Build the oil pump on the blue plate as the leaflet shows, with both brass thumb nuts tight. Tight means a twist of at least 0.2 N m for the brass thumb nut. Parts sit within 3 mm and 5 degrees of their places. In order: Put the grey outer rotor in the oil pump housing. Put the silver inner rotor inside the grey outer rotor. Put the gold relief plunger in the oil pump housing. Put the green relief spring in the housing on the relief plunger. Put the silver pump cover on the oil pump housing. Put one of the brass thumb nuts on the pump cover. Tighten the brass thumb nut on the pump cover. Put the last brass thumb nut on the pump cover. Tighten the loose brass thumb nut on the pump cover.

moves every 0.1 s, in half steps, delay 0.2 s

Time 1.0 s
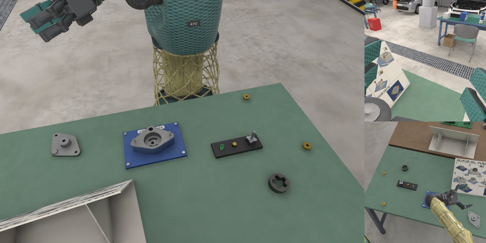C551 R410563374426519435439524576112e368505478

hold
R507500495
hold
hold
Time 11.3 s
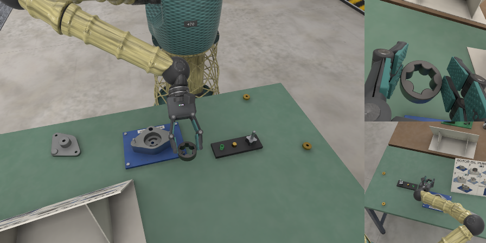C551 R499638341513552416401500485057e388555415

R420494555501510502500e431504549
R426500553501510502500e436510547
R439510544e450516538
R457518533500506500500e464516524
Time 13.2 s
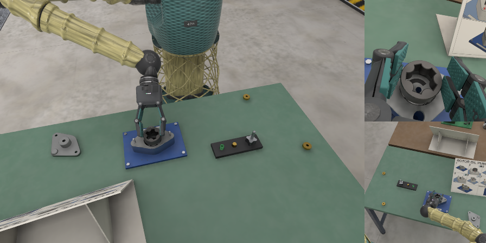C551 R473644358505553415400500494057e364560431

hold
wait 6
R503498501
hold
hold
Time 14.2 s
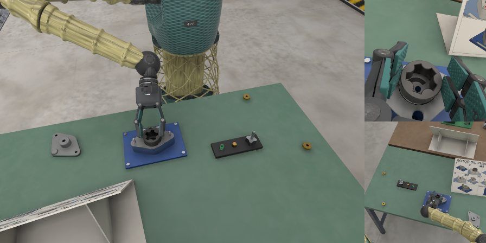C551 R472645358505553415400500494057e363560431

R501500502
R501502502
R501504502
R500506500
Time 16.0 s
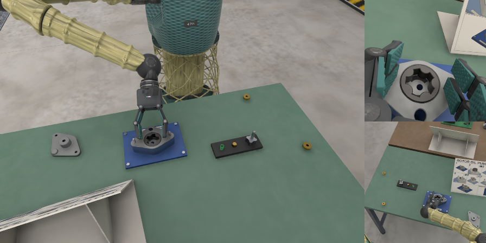C551 R472648358505552415400500494068e364562429

R501490502
R504480505
R510470511
R526464514
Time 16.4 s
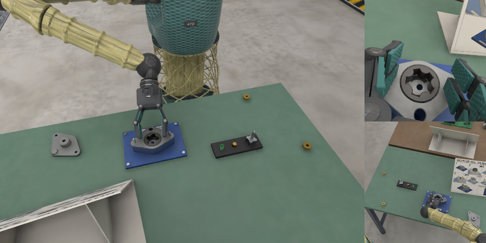C551 R472647359505552415400500494069e364561430

R546466515502498499500
R568472511503494501500
R584480508501494502500
R594486506500494500500
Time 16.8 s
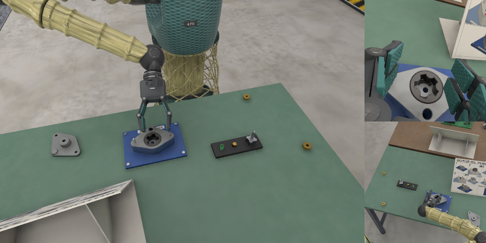C551 R478640361506553415400500493069e367557429

R596490505502494499500
R596490505502492499500
R598492505502492499504
R599494504500492500500
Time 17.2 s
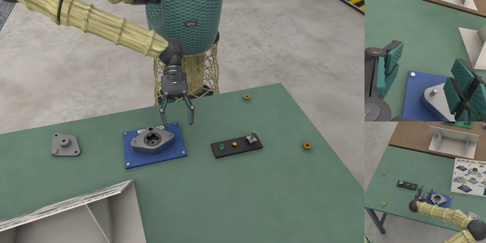C551 R497637363510554416401500488069e383552419

R600496506501492502500
R600496506503492501497
R598498505502492499500
R596500505502492499500
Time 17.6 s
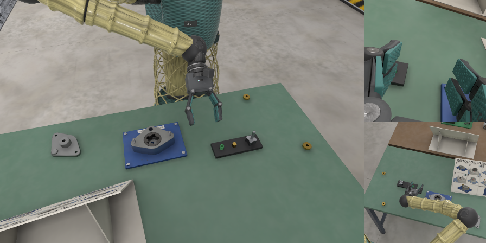C551 R518635364514554417401499483073e402549410

R593502504500492500500
R591504505500494500500
R583508506502494499500
R565512504
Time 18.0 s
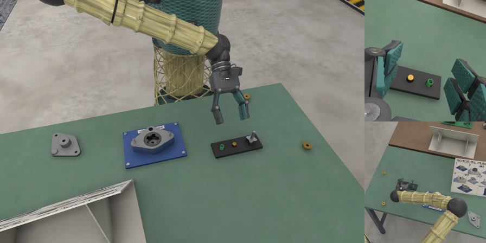C551 R539635365518556419403499478070e421549404

R546516502500496500500
R528514500
R513510501
hold
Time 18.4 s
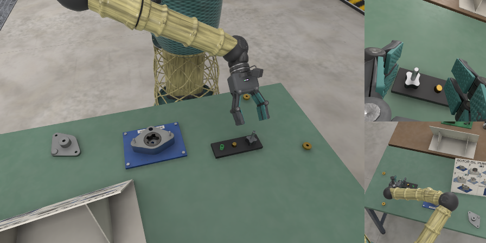C551 R554638366520556420403499475070e434551401

hold
hold
hold
hold
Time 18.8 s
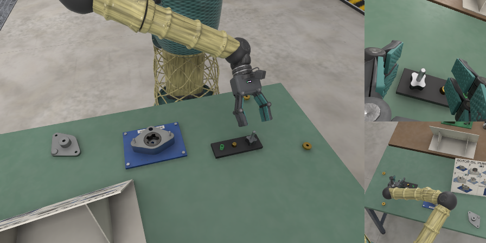C551 R556640366521556420403499474070e436552401

R497500499
hold
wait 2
R501508496500500500490
R502518489500500500467
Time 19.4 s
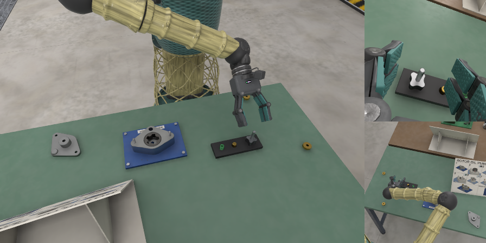C551 R555640366521556420403499474070e436552401

R506530481
R506538476502500499479
R506538481
R504530488
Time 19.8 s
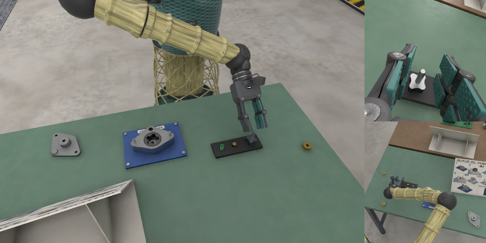C551 R556644362521556420403499474033e437555400

R502520495
R500512500
hold
R500502500
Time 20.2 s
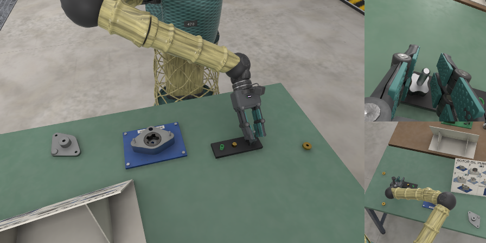C551 R557650360521557420403500474028e438560398

hold
R500500500500500500472
hold
hold
hold
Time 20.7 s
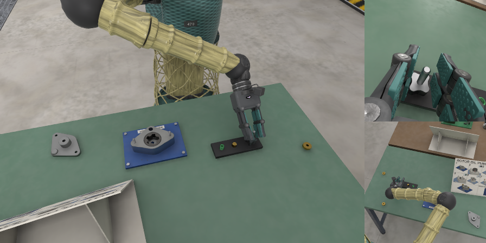C551 R557651360521557420403500474027e438560398

hold
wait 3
R501496502
R501490502
R500478500
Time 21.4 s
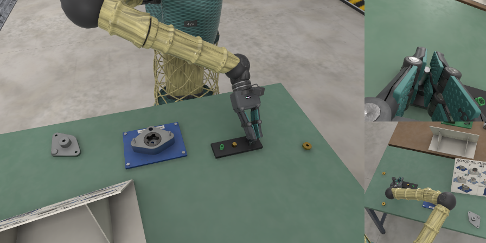C551 R556651360521557420403500474009e438560398

R497466499e493474509
R485458493e481468513
R467454486500502500500
R443454478500504500500
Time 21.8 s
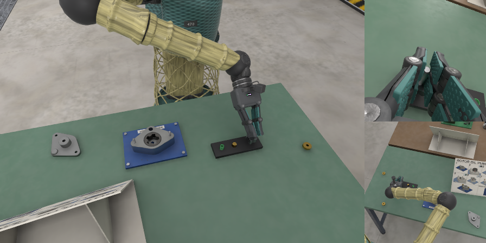C551 R556647360521557420403500474009e437557399

R424458473500504500500
R409464472498506501500
R403470474498506501500
R401474479500506500500
